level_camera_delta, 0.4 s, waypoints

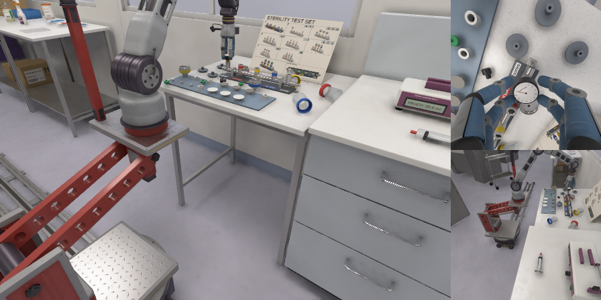R 15 350 1404, 0 100 -1, 17 1 99, 39, tips 19 -27 146, 18 28 147, -18 28 147, -18 -27 147. Base. Camera 1316, 0 55 83, 100 0 0

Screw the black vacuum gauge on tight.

R500500500501386501499t500500500i500500500m500501499r500500500 B500500500
